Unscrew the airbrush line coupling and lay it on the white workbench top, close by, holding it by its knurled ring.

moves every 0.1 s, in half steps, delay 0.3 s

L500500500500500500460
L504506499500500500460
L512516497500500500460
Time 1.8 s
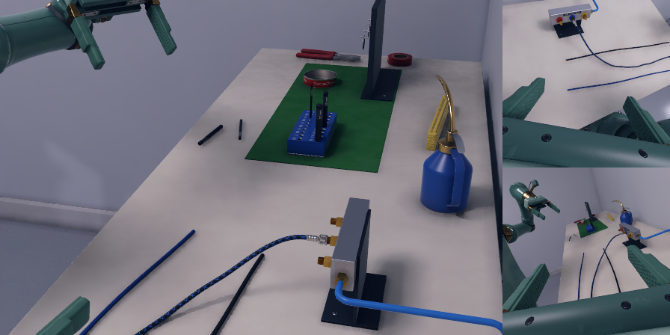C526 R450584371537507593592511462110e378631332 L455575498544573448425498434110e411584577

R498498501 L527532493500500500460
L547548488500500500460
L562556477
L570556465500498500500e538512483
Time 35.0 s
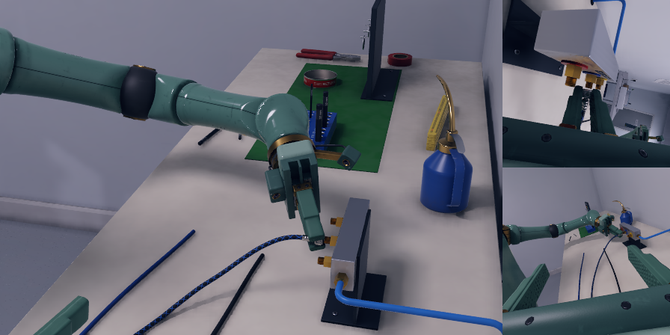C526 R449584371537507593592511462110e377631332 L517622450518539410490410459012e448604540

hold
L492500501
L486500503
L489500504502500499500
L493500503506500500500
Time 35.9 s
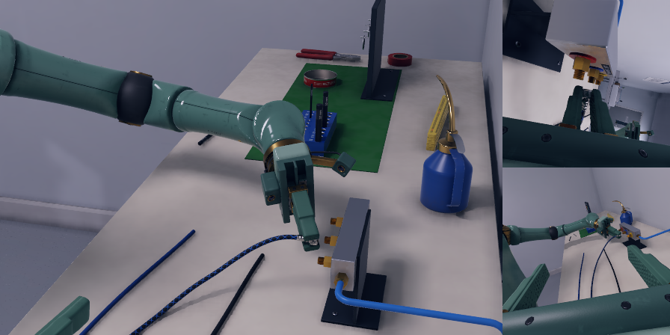C526 R450584371537507593592511462110e378631332 L515622451517534407492407465012e446607542

L484510519539498500500
L485512521539498500500
L490516523539498500500
L496520521539498500500
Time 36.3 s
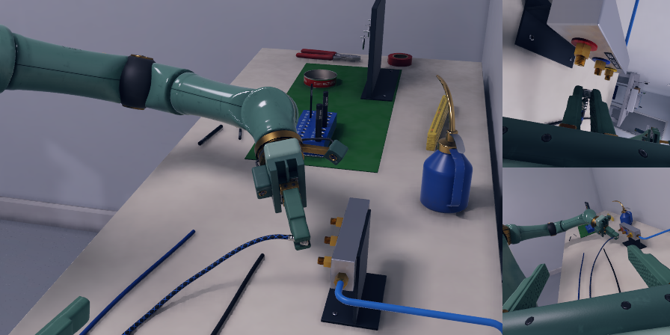C526 R450584371537507593592511462110e378631332 L512624453518551416492416447012e447599545

L499522520539498500500
L500522517539498500500
L502524516539498500500
L501524514539498500500
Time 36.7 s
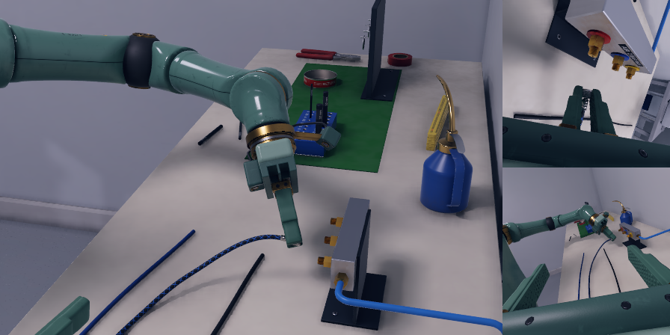C526 R450584371537507593592511462110e378631332 L510627457520572434493434425012e449591546

L501524514539498500500
L501522513539498500500
L502520510536498499500
L499518509532498500500
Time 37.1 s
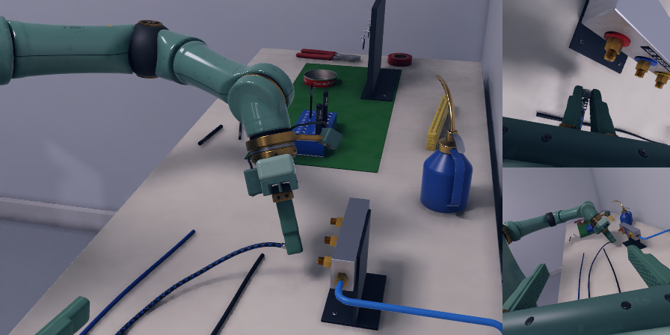C526 R450584371537507593592511462110e378631332 L511633461521588457494457410012e453584540

L499516509528498500500
L501512508525498499500
L500508506519500499500
L500506504515500500500
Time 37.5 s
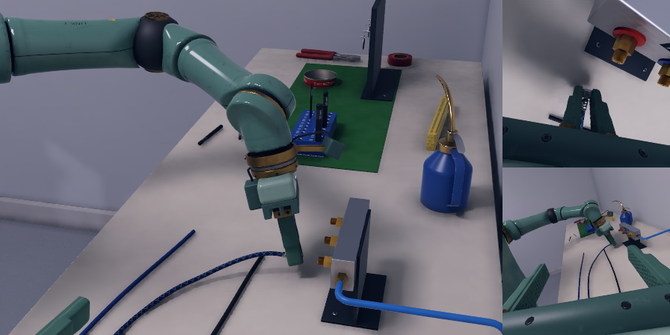C526 R450584371537507593592511462110e378631332 L511638463522596481495482402012e458579532

L499504503511500500500
L498504501506500500500
L497506499
L498508501
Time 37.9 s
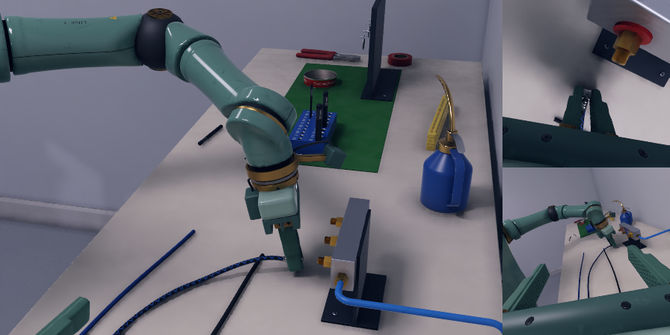C526 R450584371537507593592511462110e378631332 L511640464522597496496497400012e460577526

L498508501
L498506501
hold
hold
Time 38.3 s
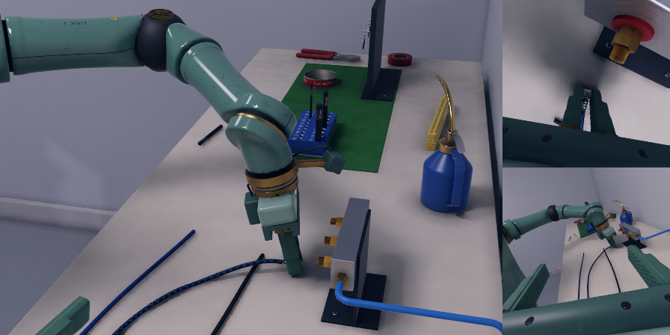C526 R450584371537507593592511462110e378631332 L511642464522598499496500400012e460577525

L498500501500500500528
L498498501
L498490501
L497476499499500498500
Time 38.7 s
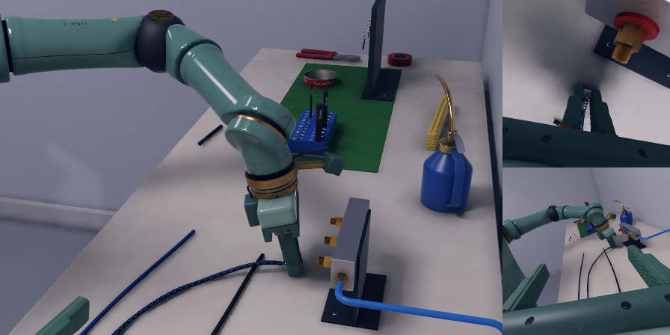C526 R450584371537507593592511462110e378631332 L511642464522597499496500400012e460577525

L489452500500500496500
L481432501500500494500
L472416500501498491500
L464410501500498489500
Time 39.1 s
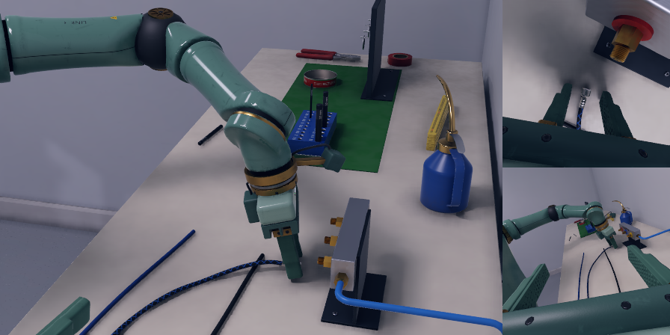C526 R450584371537507593592511462110e378631332 L511640464523597499496500400040e460576525

L456410503501500491500
L453418501500500494500
L464438501500500494500
L475462501
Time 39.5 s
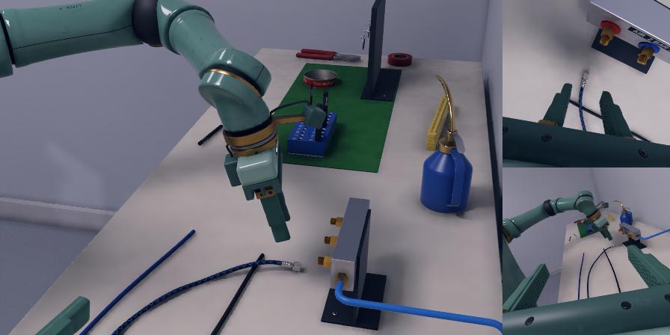C526 R450584371537507593592511462110e378631332 L505623465530596499496500400040e458567530

L487482501
hold
hold
hold
